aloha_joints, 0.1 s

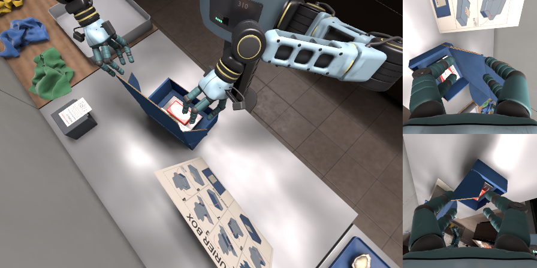R joints 113 61 -92 98 -60 80 15, 498 -196 1076, 16 48 -86, -88 -33 -35, 51, tips 19 -34 131, 19 34 131, -19 34 131, -19 -34 131. L joints 125 50 -99 115 -89 71 44, 510 118 1099, 57 -20 -80, 71 -36 60, 51, tips 18 34 131, 19 -34 131, -19 -34 131, -19 34 131. Torso joints 628. Base. Camera 680 253 1577, -24 -19 -95, -55 83 -2
[2.185, 0.865, -1.730, 2.015, -1.562, 1.240, 0.762, 0.46, 0.018, 0.034, 0.131, 0.019, -0.034, 0.131, -0.019, -0.034, 0.131, -0.019, 0.034, 0.131, 1.970, 1.063, -1.608, 1.709, -1.053, 1.395, 0.261, 0.46, 0.019, -0.034, 0.131, 0.019, 0.034, 0.131, -0.019, 0.034, 0.131, -0.019, -0.034, 0.131, 0.628, 0.000, 0.000, 0.000]

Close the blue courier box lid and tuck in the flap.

[2.244, 0.745, -1.761, 2.137, -1.833, 1.276, 1.300, 0.46, 0.018, 0.034, 0.131, 0.019, -0.034, 0.131, -0.019, -0.034, 0.131, -0.019, 0.034, 0.131, 1.827, 1.076, -1.577, 1.492, -0.797, 1.391, 0.139, 0.46, 0.019, -0.034, 0.131, 0.019, 0.034, 0.132, -0.019, 0.034, 0.131, -0.019, -0.034, 0.131, 0.628, 0.000, 0.000, 0.000]
